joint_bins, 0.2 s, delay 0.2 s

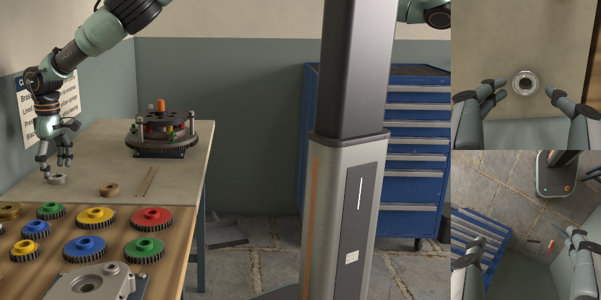R joints -23 51 133 46 -96 -58, 301 -337 227, 0 0 -100, 0 100 0, 126, tips 0 -75 146, 12 74 147, -12 74 147. L joints -11 53 50 68 -58 -76, 262 672 43, 1 -1 -100, -78 62 -2, 62, tips 0 41 145, 12 -39 147, -12 -39 147. Torso joints 917. Base. Camera -878 785 455, 83 -46 -32, -48 -88 1

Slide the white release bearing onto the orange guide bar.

128 128 128 128 128 128 255 128 128 128 128 128 128 128 128 128 134 123 118 126 133 128 127 128 128 128 128 128 128 128 128 128 128 128 128 128
